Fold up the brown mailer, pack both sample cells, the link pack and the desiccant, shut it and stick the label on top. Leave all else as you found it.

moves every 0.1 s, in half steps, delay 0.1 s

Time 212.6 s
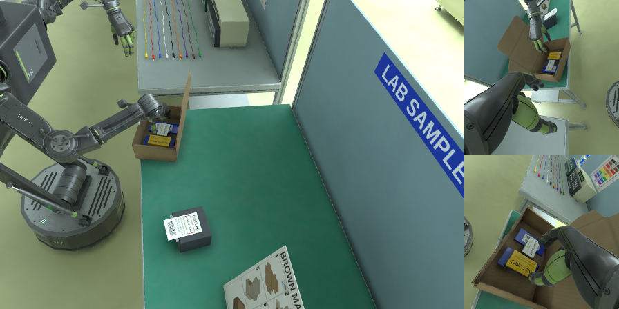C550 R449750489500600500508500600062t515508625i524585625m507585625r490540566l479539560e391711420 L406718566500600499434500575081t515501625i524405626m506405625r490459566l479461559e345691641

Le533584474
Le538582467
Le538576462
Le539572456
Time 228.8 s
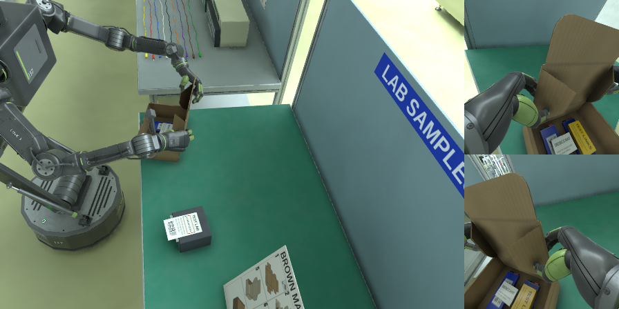C550 R474744473498561579600500502037t516524623i524578626m505575625r490541559l478540553e378728415 L478744521485562423402500518037t515477623i522423625m504426624r490459559l479460553e391726594

R447498427t499498500i500497500m501499500r500500502l500500502 L460496578t500502500i501504501m502500501r500501503
R415494442499500498500t500503501i500498500m500500501r500499504l500500504 L426496567502500499500i500506501m501504501r500500504l501500503
R415480468490502490500t500502500i500503500m500504500r500499503 L405496548512502496500t500495500m501500500
R437464489477504480500t500497500i500506500m500506500r500500502l501500502 L401496530524502491500t500495501i500503500m500503500r500499502l500500501
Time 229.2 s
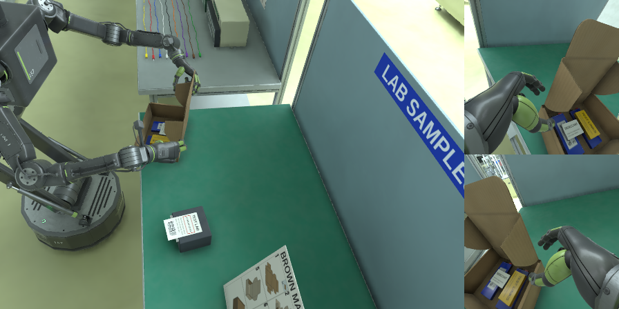C550 R464744459498562579600500502061t515507624i524584625m506583625r490541563l478539558e367729404 L471744536486562423402500518060t515493624i523417626m506417625r490461564l479461558e383727606

R473450508465506472500r500500501 L412498511540502486500t501484499i500509499m500509498r500499498l500500498
R503442520455508467500t500495500i500505500m500505500 L424502494553504480500t500495500i500502500m500502500r499500500l500500499
R516436526452508462500t500495500i500505500m500506500 L429502485558504479500t500486498i500507499m500506499r500500498l500500499
R516434526450508460500t500495500 L429502485559504478500t499503500i500499500m500498501r500500502l500500501
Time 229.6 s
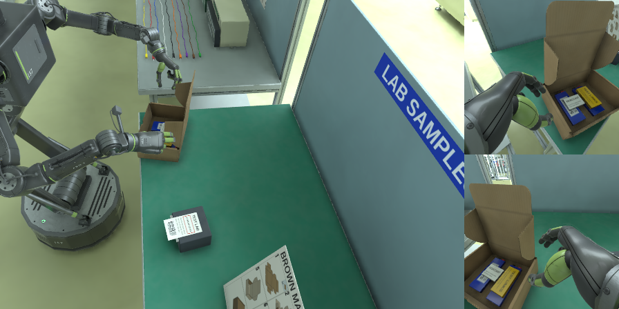C550 R457735458515578561598481500070t515505624i524589625m506589625r490540566l479539560e361725397 L452745541493582443402506520043t516481624i523423625m506423624r490459565l479461558e372723619

R513434526452510459500t500493500i500506500m500507500 L428500486558504477500
R513434526452510459500 L429500482555504476500t500505501i500499501m500499501
R517438530453510461500t500493500i500507500m500507500 L448502457543506481500
R524440540458510460500 L470506427530506483500i501500500m500501500
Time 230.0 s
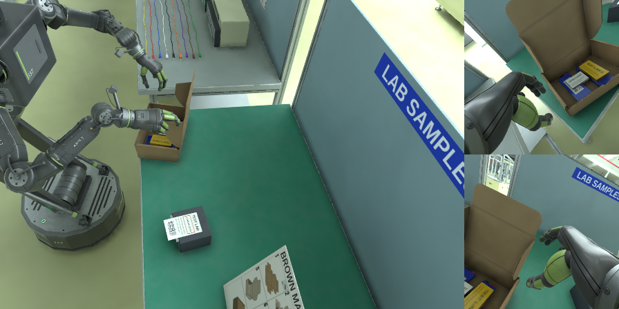C550 R462722462543585529588454505085t515497624i524596625m506597625r490540566l479539560e368723400 L438746539508598482404513526046t515483624i523423625m506422625r490460566l478461559e373722619

R541446562477508455500t500492499i500506499m500508500 L493512401514508486500t500492499i500503499m500504499r500500499e553536416
R551454577495502453500i500505499 L503522395501508489500t500495500i500505500m500505500r500501500e541536416
R534474555503500469500 L505550429498506494500t501487498i499507499m500506498r500500499e510536448
R509490521 L499576473t500498500i500503500m500504500r499500500e481534482
